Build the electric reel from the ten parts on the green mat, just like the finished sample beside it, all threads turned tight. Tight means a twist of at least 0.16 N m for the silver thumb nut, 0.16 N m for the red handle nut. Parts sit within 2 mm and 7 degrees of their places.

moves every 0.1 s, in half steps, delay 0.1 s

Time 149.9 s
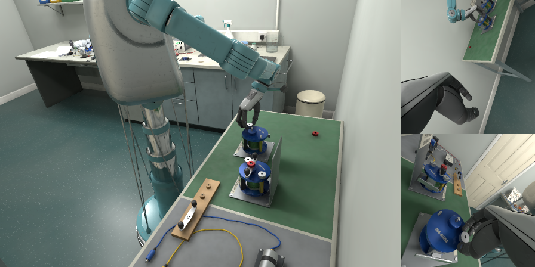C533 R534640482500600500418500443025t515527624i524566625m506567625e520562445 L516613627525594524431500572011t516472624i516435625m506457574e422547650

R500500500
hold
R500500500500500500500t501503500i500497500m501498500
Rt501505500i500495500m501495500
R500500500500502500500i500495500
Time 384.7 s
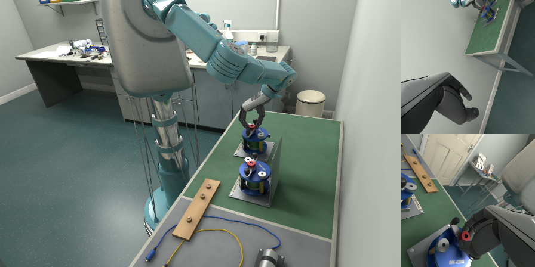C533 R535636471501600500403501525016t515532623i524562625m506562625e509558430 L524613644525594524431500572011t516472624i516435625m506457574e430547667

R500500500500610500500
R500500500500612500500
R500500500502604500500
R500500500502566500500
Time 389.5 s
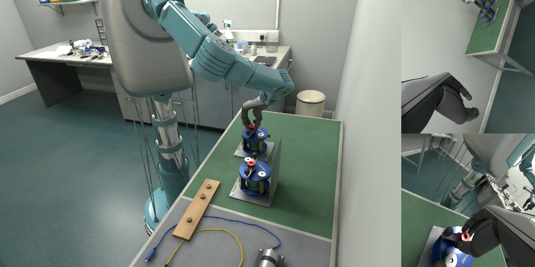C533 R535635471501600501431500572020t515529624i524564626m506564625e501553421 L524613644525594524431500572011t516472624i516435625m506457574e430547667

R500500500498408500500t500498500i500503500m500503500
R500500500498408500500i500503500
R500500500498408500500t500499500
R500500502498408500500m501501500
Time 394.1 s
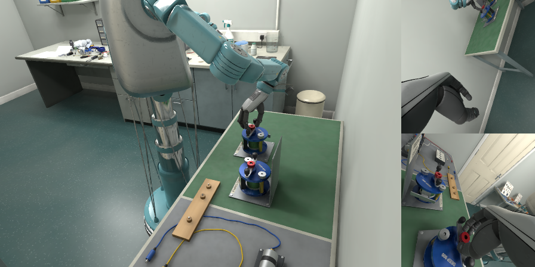C533 R535635471500600501407501464026t515526624i524567626m507567625e513561436 L524613644525594524431500572011t516472624i516435625m506457574e430547667

Rt500504501i500494500m500496501
hold
R500502500500502500500t500505500i500494499m500495500
R500502500500506500500t500502499i500498499m500498499
R500502500500510500500t501507498i499496499m500497499
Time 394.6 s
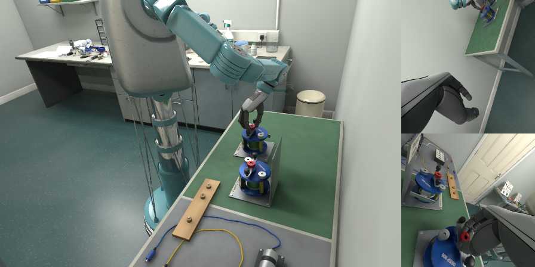C533 R535636471500600501406501465019t515529625i524562626m507564626e513561436 L524613644525594524431500572011t516472624i516435625m506457574e430547667

R500500500500522500500t501511497i499495499m500495498
R500500500500556500500t501513497i499494499
R500500500500590500500t502513496i499493498m499494497
R500500500500608500500
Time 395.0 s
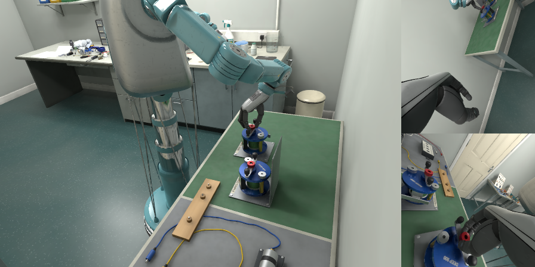C533 R535636471501600500401501486016t515531624i524561626m507563625e512561434 L524613644525594524431500572011t516472624i516435625m506457574e430547667

R500500502502612500500e465474454
R500500500502610500500t502514496i499493498m500494498
R500500500502610500500i499492497
R500500500502610500500t502516495i498491497m500493498
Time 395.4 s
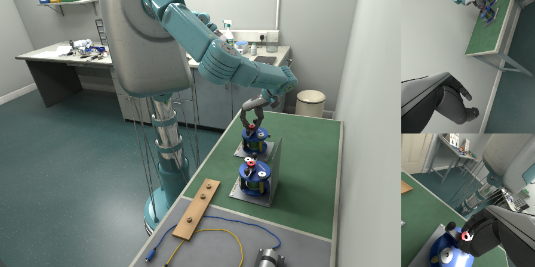C533 R535636471500600500421500561015t515531624i524561626m506562625e504556425 L524613644525594524431500572011t516472624i516435625m506457574e430547667

R502500500500604500500t502517495
R502500500500566500500
hold
hold
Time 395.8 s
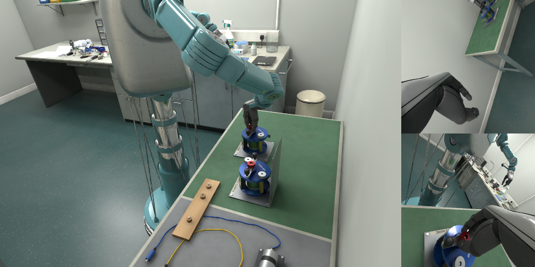C533 R535636471500600500478500598015t515531624i524561625m506562625e496546416 L524613644525594524431500572011t516472624i516435625m506457574e430547667

hold
R502500500500496500500t501508498i499495499m500496499
R502498500500486500500t499500500i500499500m500499500
R502500500500456498500t500499500i500501500m500501500
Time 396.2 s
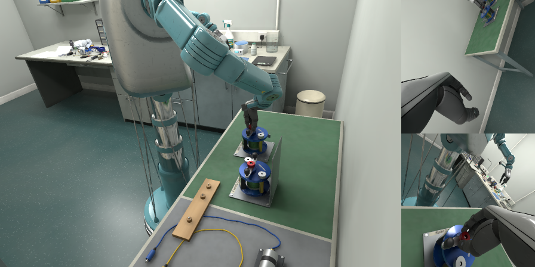C533 R535636471500600500479500598016t515531624i524561626m506562625e496546416 L524613644525594524431500572011t516472624i516435625m506457574e430547667

R502500500500426498500t500499500i500501500m500502500
R500500500500410500500t500498500i500502500m500503500e540544541
R500500500498408500500t500498500i500502500m500503500
R500500500498406500500t500496499i500503499m500503499
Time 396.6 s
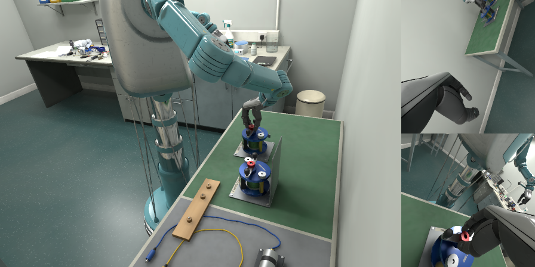C533 R535636471501600501438500578020t515529624i524564626m506565626e501554421 L524613644525594524431500572011t516472624i516435625m506457574e430547667

R498500500498406500500t500498500m500502500
R500500500498408500500i500503500
R500500500498408500500
R500500500498408500500
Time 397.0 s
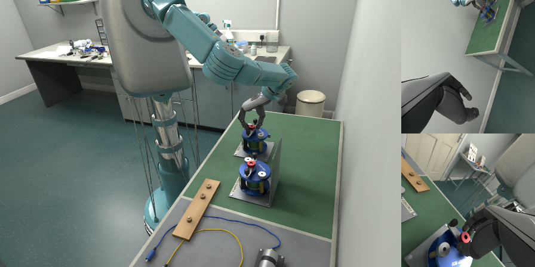C533 R535636471501600501402500521026t515526624i524567625m506568625e509560430 L524613644525594524431500572011t516472624i516435625m506457574e430547667

R500500500498414500500
R500500502500446500500
hold
R500500500500498500500
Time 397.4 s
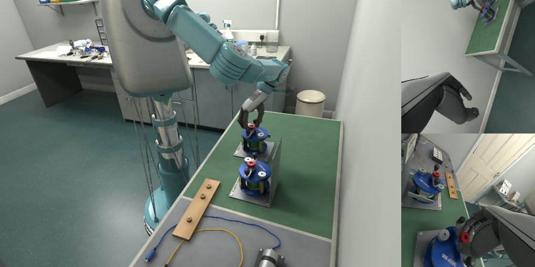C533 R535636471500600501406501465026t515526624i524568626m506568626e513562436 L524613644525594524431500572011t516472624i516435625m506457574e430547667

hold
Rt500503500i499496500m500497500
Rt500505500i499494500m500494500
R500500500500502500500t500505500i500493500
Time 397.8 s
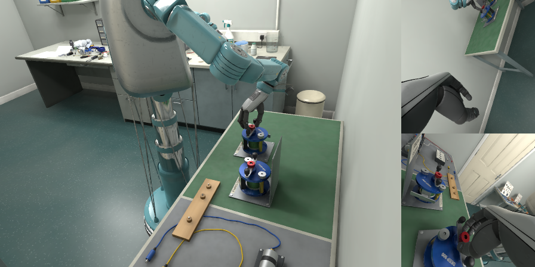C533 R535635471500600501407501464023t515528624i524566626m506566626e513562436 L524613644525594524431500572011t516472624i516435625m506457574e430547667

R500502500500504500500t500504500m500496500
R500502500500506500500t501505499i500497499m500498499
R500502500500510500500t501511496i499495497m500495497
R500502498500522500500t502516495i498493497m500493496
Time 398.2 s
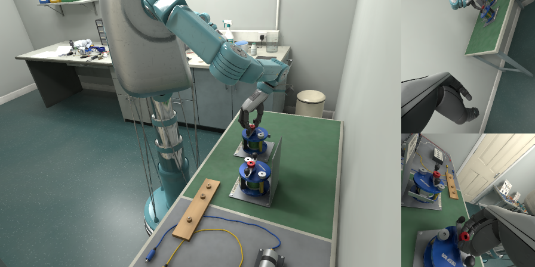C533 R535636471500600501406501467017t515530625i524562626m506563626e513562436 L524613644525594524431500572011t516472624i516435625m506457574e430547667

R500502498500556500500
R498500500500590500500t503516495i498492498m500492497
R498500500500608500500
R500500500502610502500e463472454
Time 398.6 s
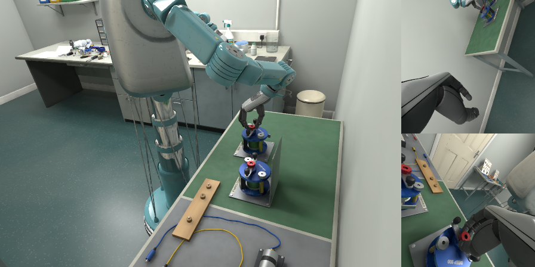C533 R535636471501600500401501515016t515531624i524562625m507562625e510561433 L524613644525594524431500572011t516472624i516435625m506457574e430547667

R500500500502610500500
R500500500500612500500
R500500500500612500500
R500500500502604500500
